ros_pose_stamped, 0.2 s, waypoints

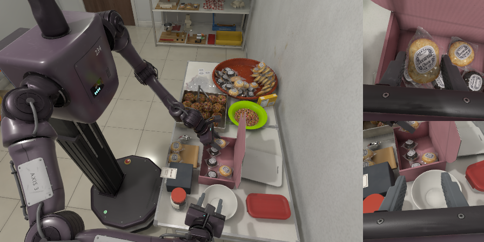R 558 -214 239, 12 85 -52, 99 -14 0, 50. L 556 109 120, 61 8 -79, 13 -99 0, 49. Base. Camera 539 -483 971, -17 62 -77, 97 23 -3
right_pose: {position: {x: 0.5585, y: -0.2139, z: 0.2392}, orientation: {x: -0.657, y: -0.572, z: -0.372, w: 0.321}}
right_gripper: {position: 0.0498}
left_pose: {position: {x: 0.5564, y: 0.1090, z: 0.1202}, orientation: {x: -0.944, y: -0.063, z: -0.323, w: 0.022}}
left_gripper: {position: 0.0491}
base: {forward: 0.0000, left: 0.0000, turn_left: 0.000}

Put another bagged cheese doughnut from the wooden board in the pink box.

right_pose: {position: {x: 0.5586, y: -0.2140, z: 0.2391}, orientation: {x: -0.657, y: -0.572, z: -0.372, w: 0.322}}
left_pose: {position: {x: 0.5824, y: 0.1065, z: 0.1202}, orientation: {x: -0.939, y: -0.105, z: -0.326, w: 0.035}}
left_gripper: {position: 0.0482}
base: {forward: 0.0000, left: 0.0001, turn_left: 0.000}
